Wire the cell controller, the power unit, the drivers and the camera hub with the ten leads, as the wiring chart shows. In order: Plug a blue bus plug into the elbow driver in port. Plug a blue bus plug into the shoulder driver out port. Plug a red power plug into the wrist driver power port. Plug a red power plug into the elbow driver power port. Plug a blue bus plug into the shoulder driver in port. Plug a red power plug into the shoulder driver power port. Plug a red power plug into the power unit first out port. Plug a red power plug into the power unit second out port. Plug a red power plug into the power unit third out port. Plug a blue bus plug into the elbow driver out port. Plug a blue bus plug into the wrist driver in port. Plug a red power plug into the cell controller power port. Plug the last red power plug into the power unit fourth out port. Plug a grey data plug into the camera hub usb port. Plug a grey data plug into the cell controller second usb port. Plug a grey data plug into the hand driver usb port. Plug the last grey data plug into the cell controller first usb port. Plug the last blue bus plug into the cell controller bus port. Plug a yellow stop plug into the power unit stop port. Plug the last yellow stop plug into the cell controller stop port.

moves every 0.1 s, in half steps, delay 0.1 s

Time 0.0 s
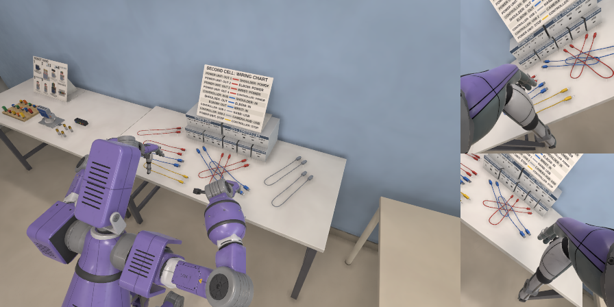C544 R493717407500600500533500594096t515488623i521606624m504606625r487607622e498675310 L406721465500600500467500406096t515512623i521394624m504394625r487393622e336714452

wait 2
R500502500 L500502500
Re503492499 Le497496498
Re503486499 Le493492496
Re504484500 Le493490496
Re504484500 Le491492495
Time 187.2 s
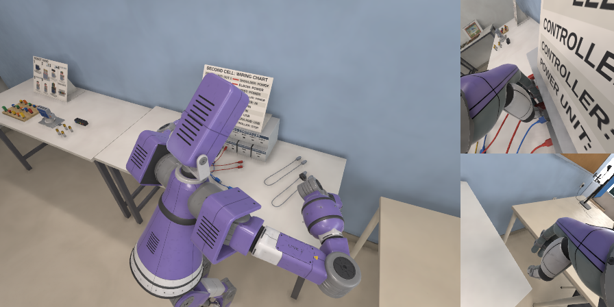C544 R593731405501600510599498510025t515527624i524567625m507566625r490541566e570684322 L447748568503599510591501458007t511464624i524443626m503441625r490457557e422701493

L515500514
L514500511
L515498509
L516500507
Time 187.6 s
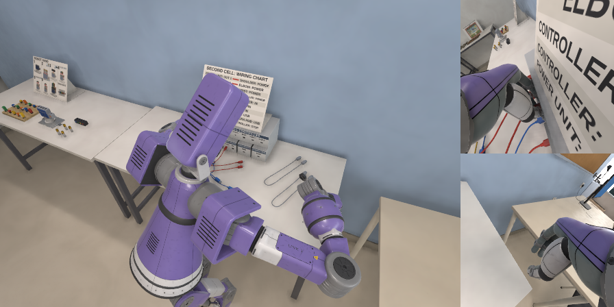C544 R593731405501600510599498510025t515527624i524567625m507566625r490541566e570684322 L448748569503599510591501459007t511463624i524442626m503441625r490457556e424701494

L518500509
L519500507t508467484m502516492
hold
hold
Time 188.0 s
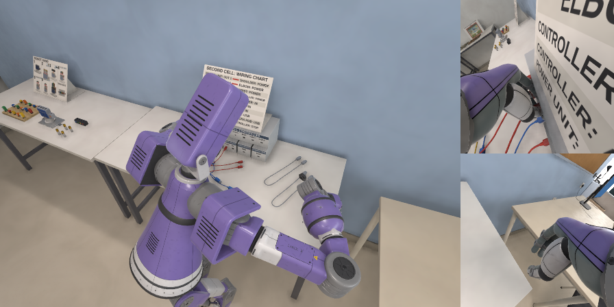C544 R592731405501600510599498510025t515527624i524567625m507566625r490541566e570684322 L448748569503599510591502459007t511463624i524441626m505441625r490457556e425701494

L507500504
L497502501
L497502498
L495500497
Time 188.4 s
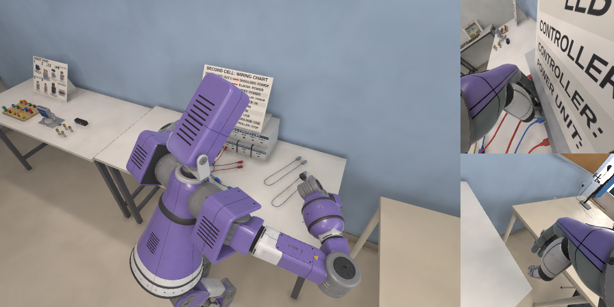C544 R593731405501600510599498510025t515527624i524567625m507566625r490541566e570683322 L448748569504599510591501458007t513463624i524442626m506441625r490457556e423701493

hold
hold
Lt505466483
hold
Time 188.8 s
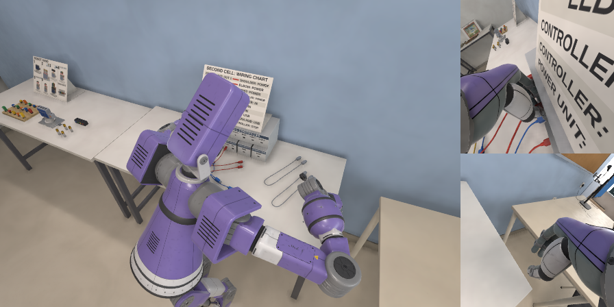C544 R593731405501600509599498510025t515527624i524567625m507566625r490541566e570684322 L447748569504599511591501458007t513463624i524442626m506441625r490457556e422701493

hold
Lt504474489i497514495m499512495
Lt501491497i499505498m500504498
Lt500501500i500499500m500499500
Lt500501500i500499500
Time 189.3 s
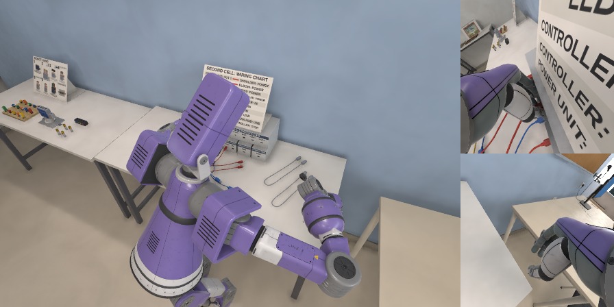C544 R593731405501600509599498510025t515527624i524567625m507566625r490541566e570684322 L447748569504599511591501458009t513465624i524441626m506440625r490457556e422701493

Lt500501500i500498500m500498500
Lt500501500i500497500m500498500
Lt500505500i500494500m500494500r500501502
Lt501509499i500493500m500493500r500501505
Lm500496500r500501505
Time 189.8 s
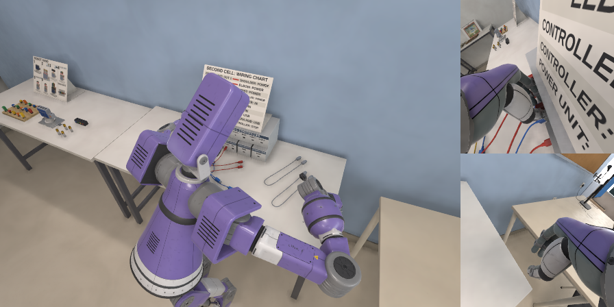C544 R593731405501600509599498510025t515527624i524567625m507566625r490541566e570684322 L447748569504599510591501458018t513469625i524436626m506436625r490458557e421701493

Lt502504500i499498500r500501505
L499498497t501500500r500501505
L498484487500506500500m500499500r500501505e475492499
L498468476500514500500e455486497
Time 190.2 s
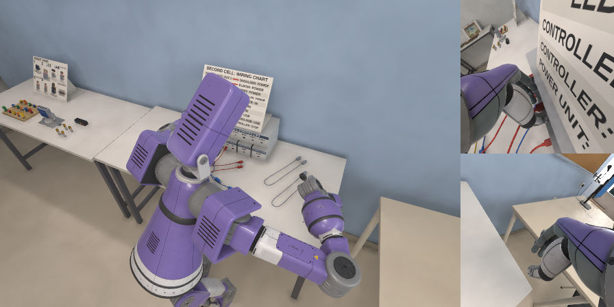C544 R593731405501600509599498510025t515527624i524567625m507566625r490541566e570684322 L447747568504599510591501458026t515474624i524433626m506434625r490459564e419701493

L505460468500524500500
L514460464500532500500
L527464463500538500500
L534468462498538499500
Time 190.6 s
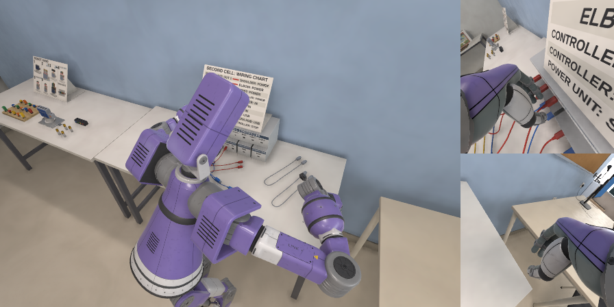C544 R593731405501600509599498510025t515527624i524567625m507566625r490541566e570683322 L449739561505599510581502441025t515473624i523433626m506433625r490460566e409698492

L542472460498538499500
L546478458498536499500
L551486449500538500500
L551494442499538502500
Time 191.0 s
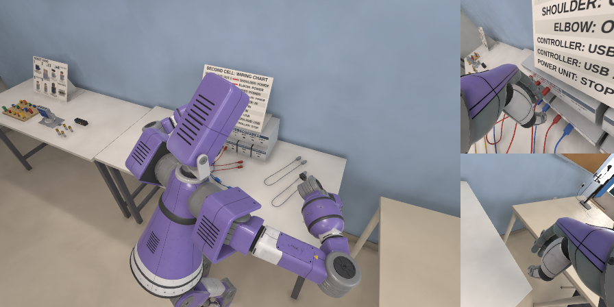C544 R593731405501600509599498510025t515527624i524567625m507566625r490541566e570683322 L458734552508599508561501421025t515473624i523433626m506433625r490460566e404696490

L553500431500538500500e486494496
L551506423498538499500
L546516415498538499500
L543524409498538499500
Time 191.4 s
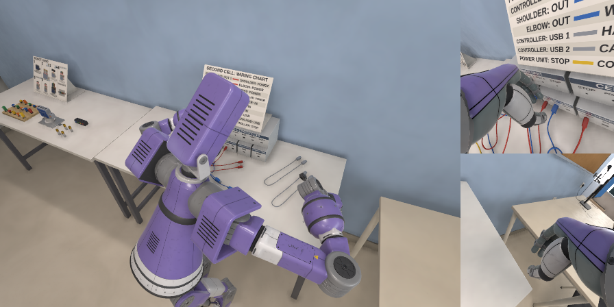C544 R593731405501600509599498510025t515527624i524567625m507566625r490541566e570683322 L469734537510599506537502407025t515473624i523433626m506433625r490460566e401696489

L538530401500536500500
L531532402500534500500
L527538400498532499500
L524540400498532499500e493514491
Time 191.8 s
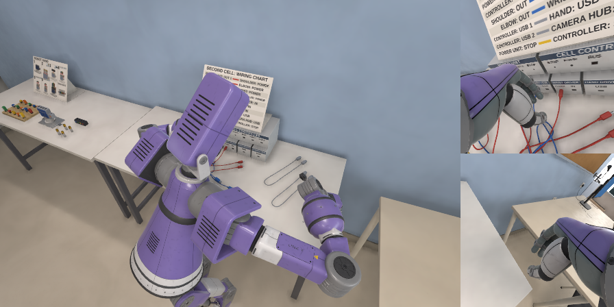C544 R593731405501600509599498510025t515527624i524567625m507566625r490541566e570683322 L477741516511599504511502401025t515473624i523433626m506433625r490460566e399699487

L519542402499532502500
L515544404499534502500
L513548403498534499500
L511552407498536499500
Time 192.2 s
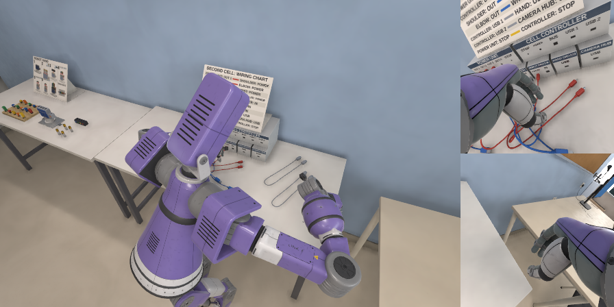C544 R593731405501600509599498510025t515527624i524567625m507566625r490541566e570683322 L481750495511599501487502401025t515473624i523433626m506433625r490460566e398704484

L510552417498538499500
L509550431500536500500
L505544452500528500500
L502538469498522499500
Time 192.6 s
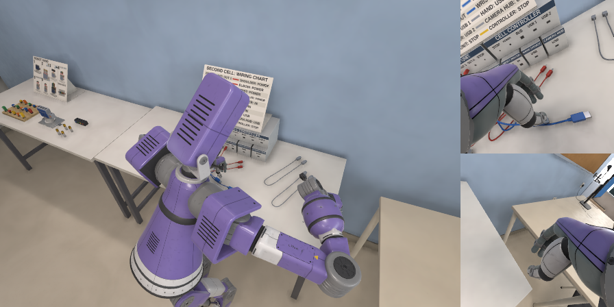C544 R593731405501600509599498510025t515527624i524567625m507566625r490541566e570683322 L483761478510599498462502408025t515473624i523433626m506433625r490460566e396709480

L501524487498512499500
L499508497
L500502500500500500500
hold
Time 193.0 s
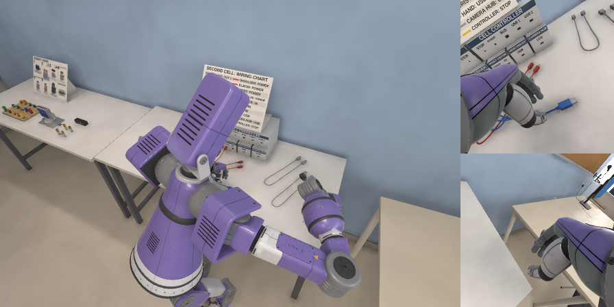C544 R593731405501600509599498510025t515527624i524567625m507566625r490541566e570683322 L483765476511599497455502411025t515473624i523433626m506433625r490460566e395709480

L505502499
L527512490500506500500e523520500
L546526481500510500500e541538497
L547546479500510500500
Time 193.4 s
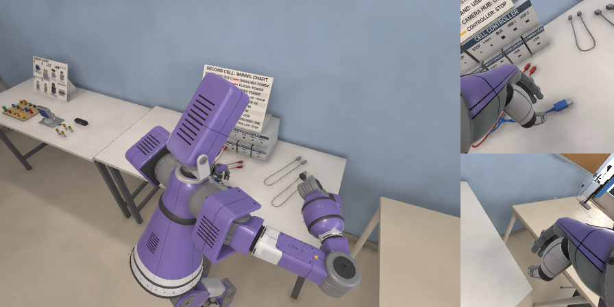C544 R593731405501600509599498510025t515527624i524567625m507566625r490541566e570683322 L488767474510599496452502412025t515473624i523433626m506433625r490460566e400713479

L535560484
L517544491
hold
hold
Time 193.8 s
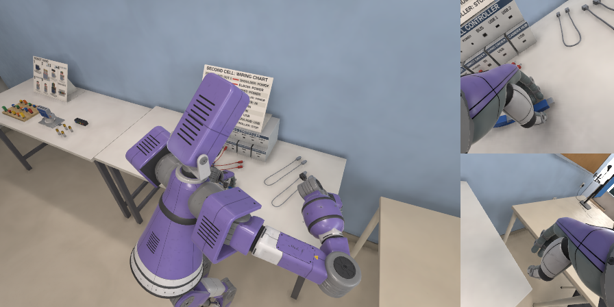C544 R593731405501600509599498510025t515527624i524567625m507566625r490541566e570684322 L493776471510599496449502414025t515473624i523433626m506433625r490460566e404719476

hold
Lt500498501i500505500m500502501
Lt500493500i500507499m500507500
Lt500490500i500507499m500510500
Lt500495500i500507500m500505500
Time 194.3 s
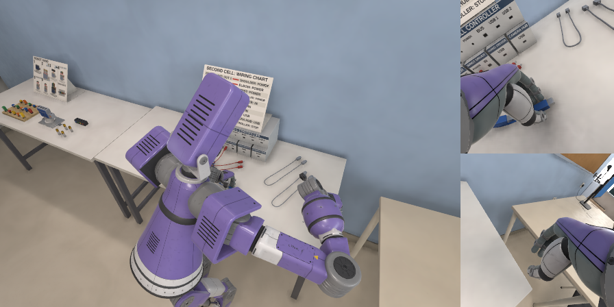C544 R593731405501600509599498510025t515527624i524567625m507566625r490541566e570684322 L493776472510599496450502414014t515468624i524439625m506439625r490460566e404719477

Lm500504500
Lt501493498i499503499m500502499r500500499
Lt502484494i499505497m500506497r500500497
Lt502479492i498507496m500508496
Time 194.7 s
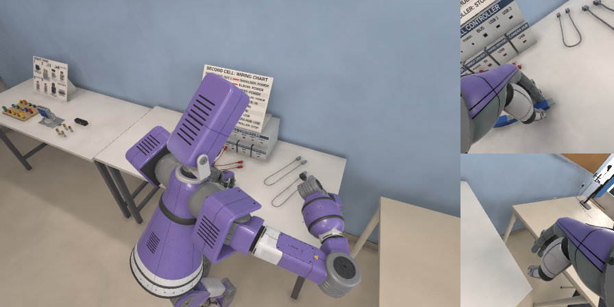C544 R593731405501600509599498510025t515527624i524567625m507566625r490541566e570684322 L493776472510599496450502414011t515467624i523441626m506441625r490460565e404719477

Li499509496r500500497
Li498510496m499509496r500500497
hold
Lr500500497
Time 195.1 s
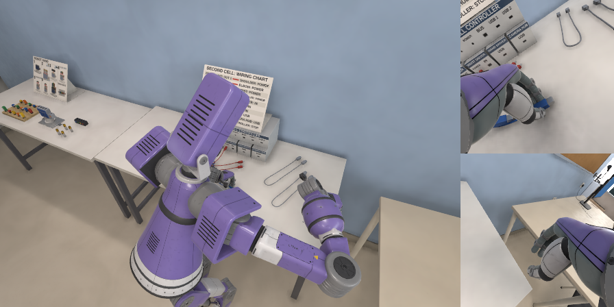C544 R593731405501600509599498510025t515527624i524567625m507566625r490541566e570684322 L493776471510599496450502414010t515465624i523440625m506441625r490459561e404719476

Lr500499497
hold
Lr500499497
L500500500
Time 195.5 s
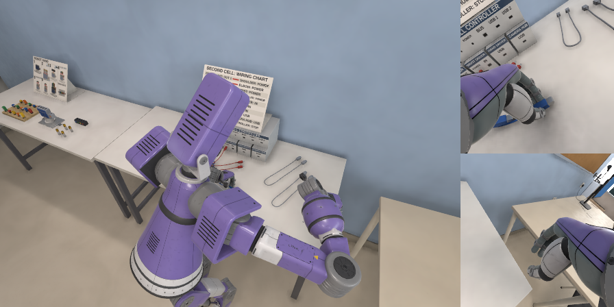C544 R593731405501600509599498510025t515527624i524567625m507566625r490541566e570684322 L493776471510599496450502414010t515465624i523440625m506441625r490458558e404719476

L499490502500498500500
L497478505500492500500r500499499
L492462514500480500500
L485454521500468500500
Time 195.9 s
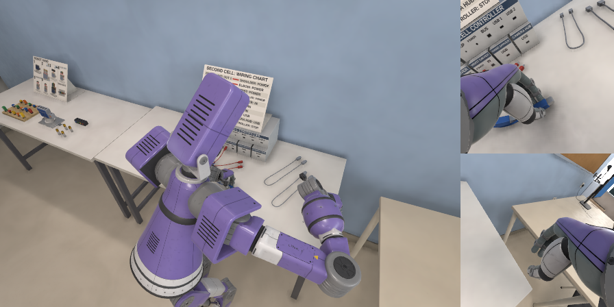C544 R593731405501600509599498510025t515527624i524567625m507566625r490541566e570684322 L492771473511599497456502410010t515465624i523440625m506441625r490457556e404719477

L483454529500462500500
L480458534500462500500
L476462540500462500500e508492510
L475466546502462501500
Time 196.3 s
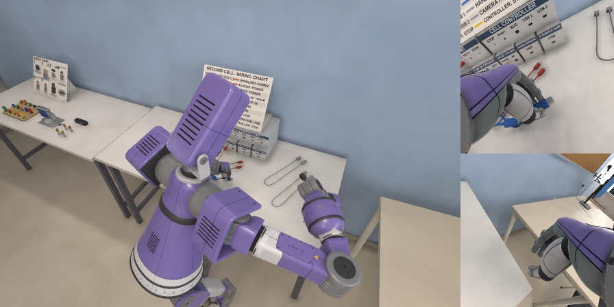C544 R593731405501600509599498510025t515527624i524567625m507566625r490541566e570684322 L487762480512599500482502402010t515465624i523440625m506441625r490457556e405718478

L472470551502460501500
L470472554499462502500
L469476556499462502500
L469478560502462501500
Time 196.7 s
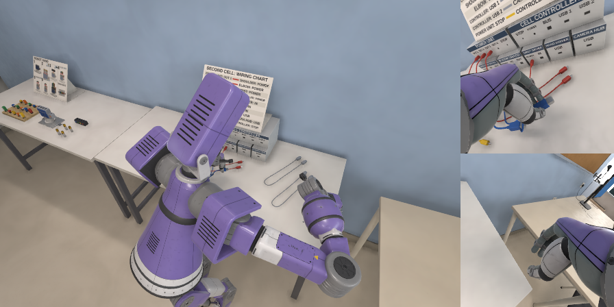C544 R593731405501600509599498510025t515527624i524567625m507566625r490541566e570684322 L481756491511599503511501401010t515465624i523440625m506441625r490457556e405716480

L470482559502462501500
L471484560500462500500e501486510
L470488561500462500500
L469490563502462501500
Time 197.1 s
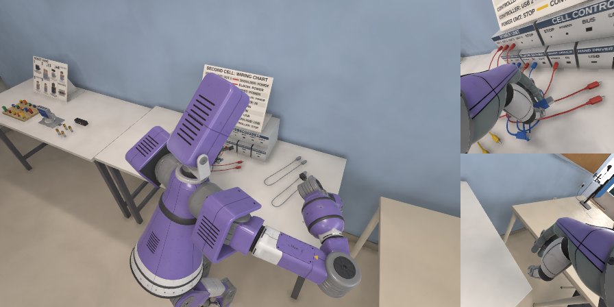C544 R593731405501600510599498510025t515527624i524567625m507566625r490541566e570683322 L475753504510599506538502408010t515465624i523440625m506441625r490457556e405714481

L470496561502462501500
L472498558500462500500e511490513
L474504555500462500500e511478521
L477506554502462501500e513472524
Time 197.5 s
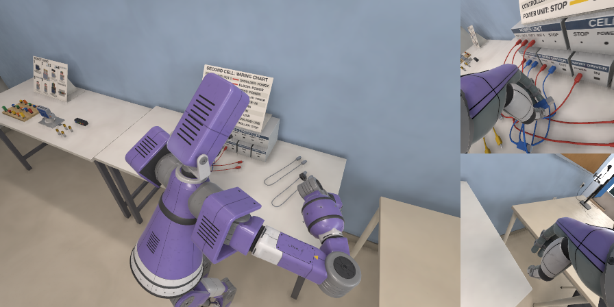C544 R593731405501600509599498510025t515527624i524567625m507566625r490541566e570684322 L468753517508599508563502422010t515465624i523440625m506441625r490457556e406712484

L480510549502462501500e518474520
L482516545500460500500e522480518
L486520538500462500500e526488515
L490524532500466500500e530496513
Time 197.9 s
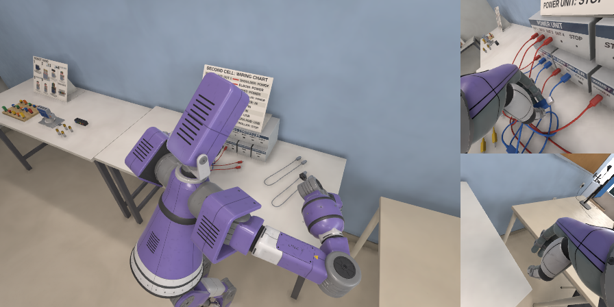C544 R593731405501600509599498510025t515527624i524567625m507566625r490541566e570683322 L465756527505599510582502443010t515465624i523440625m506441625r490457556e411707488

L496526526500472500500e528504507
L498528520500480500500
L501520510500488500500
Lt500482493
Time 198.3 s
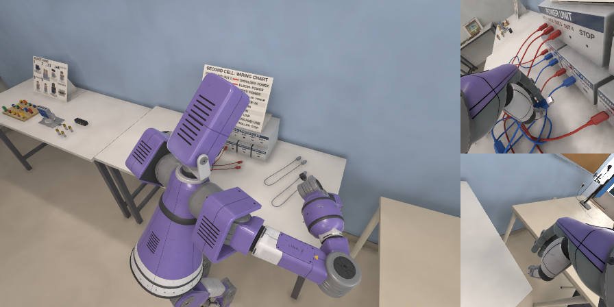C544 R593731405501600509599498510025t515527624i524567625m507566625r490541566e570684322 L464761531503599510590502457010t515465624i523440625m506441625r490457556e416709489

L500500500
hold
hold
hold
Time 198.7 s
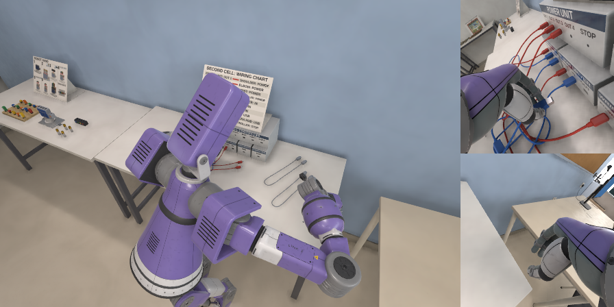C544 R593731405501600509599498510025t515527624i524567625m507566625r490541566e570684322 L464761531503599511590502457010t514465624i523441625m506441625r490457556e416709488

hold
hold
hold
hold
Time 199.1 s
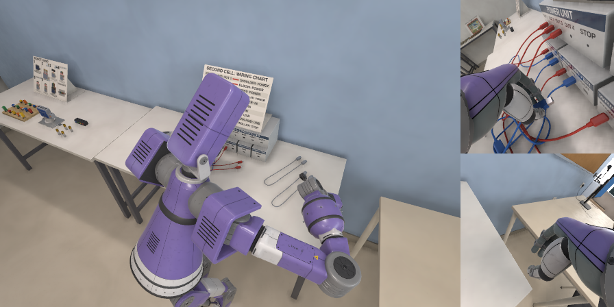C544 R593731405501600509599498510025t515527624i524567625m507566625r490541566e570684322 L464761531503599511590502457010t514465624i523441625m506441625r490457556e416709488

L511500525500502500500
L521500550502504501500
L528500559502504501500
L526500555501504498500
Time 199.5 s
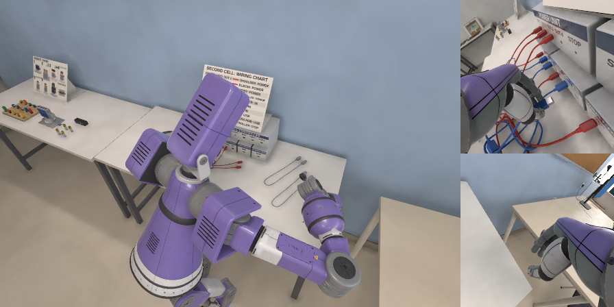C544 R593731405501600509599498510025t515527624i524567625m507566625r490541566e570684322 L467761539503599511590502456010t514465624i523441625m506441625r490457556e422709490

L519504542501504498500
L511510525
L506520513
L501526505
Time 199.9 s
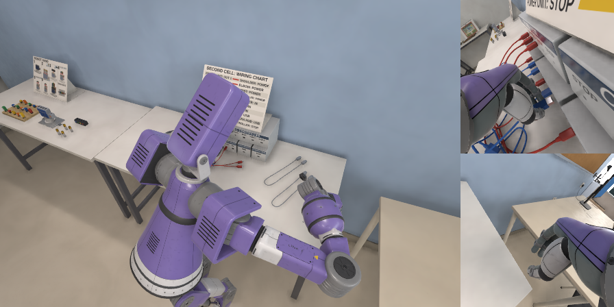C544 R593731405501600509599498510025t515527624i524567625m507566625r490541566e570684322 L470763546503599511589502454010t514465624i523441625m506441625r490457556e427709490

L502530501
L500528500
L500518500
L501510503
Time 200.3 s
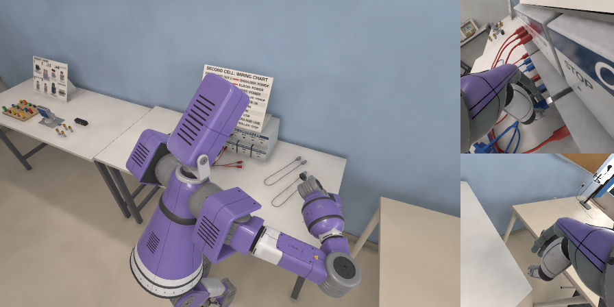C544 R593731405501600509599498510025t515527624i524567625m507566625r490541566e570684322 L471769546504599511589502454010t514465624i523441625m506441625r490457556e428711489

L503504507
L506500510
L504500509
Lt503482494i499509497
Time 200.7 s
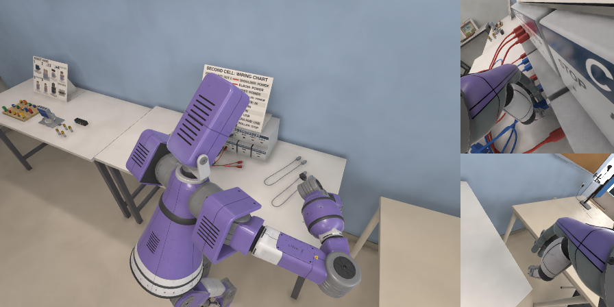C544 R593731405501600509599498510025t515527624i524567625m507566625r490541566e570684322 L471769547503599511589502454010t514465624i523441625m506441625r490457556e430711489

L503498502
hold
hold
L503500507t503478491i499511496m500511494
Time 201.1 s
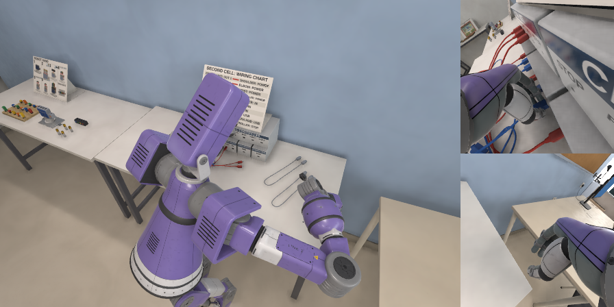C544 R593731405501600509599498510025t515527624i524567625m507566625r490541566e570684322 L471769547503599511589502454010t514465624i523440625m506441625r490457556e430711489

L507500509t504472487i498514494m499514492
L507498511t504471487i498515494m499515492
L509498512t504470487i497516494m499516493
L509498512
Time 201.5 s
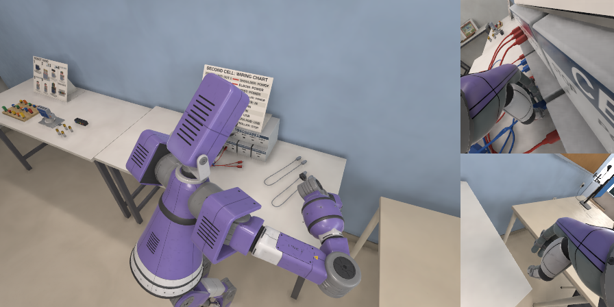C544 R593731405501600510599498510025t515527624i524567625m507566625r490541566e570684322 L472769548503599511589502454009t513465624i523441625m505441624r490457556e432711489

L511498513
L513498513
L514498511
L514498508
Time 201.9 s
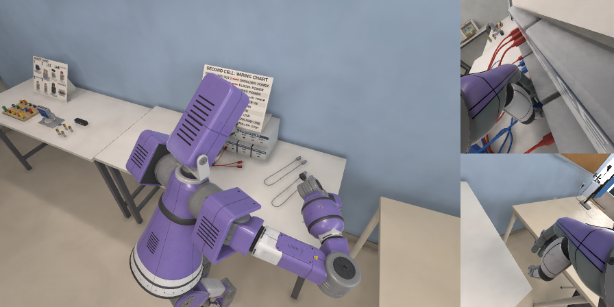C544 R593731405501600510599498510025t515527624i524567625m507566625r490541566e570684322 L472769550503599510589502455009t512465624i522441625m506441625r490457556e434710489

L515498506
Lt507470486i499517493
L515498506
hold
L516498507
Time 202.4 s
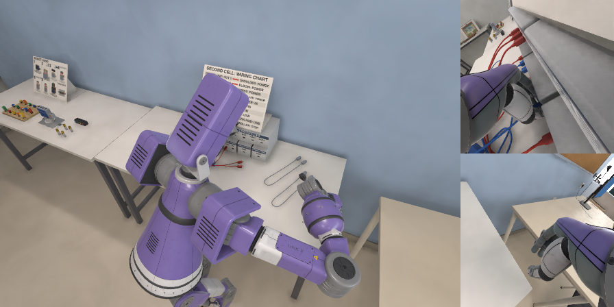C544 R592731405501600510599498510025t515527624i524567625m507566625r490541566e570684322 L473769549502599511589503455009t513465624i523441625m506441625r490457556e434710489

hold
hold
L507498504e493492503
L498500499
L498500496
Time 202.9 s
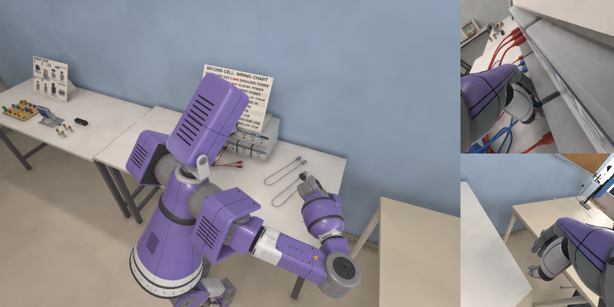C544 R593731405501600510599498510025t515527624i524567625m507566625r490541566e570683322 L472769549503599511589502455009t514465624i524441625m506441625r490457556e433710490

L497500493t504469485i497516493m499515492
hold
hold
hold
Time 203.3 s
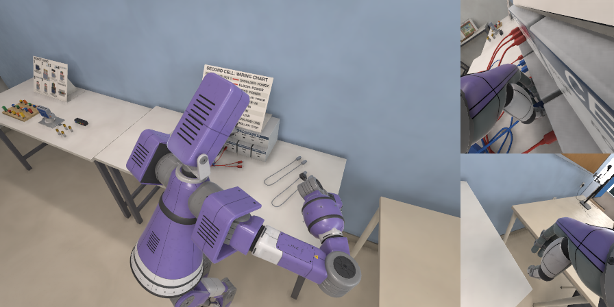C544 R593731405501600509599498510025t515527624i524567625m507566625r490541566e570683322 L472769549504599511589502454009t515465624i524440625m505441625r490457556e432710490

L498498499500500500500
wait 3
Lt501481493i498510497m501509496
Lt500497499i500502499m500502499
Lt500501500i500499500m500499500
L498500499t500501500i500499500m499499500
Lt500501500i500498500m499498500
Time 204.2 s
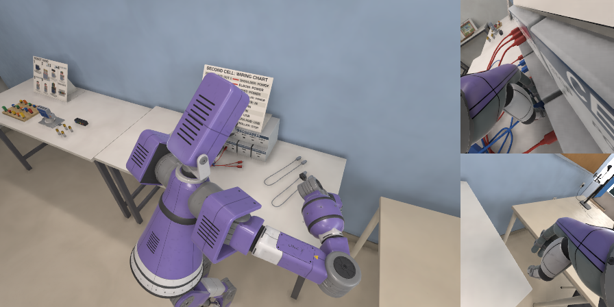C544 R593731405501600509599498510025t515527624i524567625m507566625r490541566e570683322 L472769549504599511589502454012t515467624i524439625m505440625r490457556e432710490

Lt500502500i500497500m499497500
Lt500507500i500494500m500492500r500501503
Li500495500m501491500r500501505
Li500497500m501490501r500501505
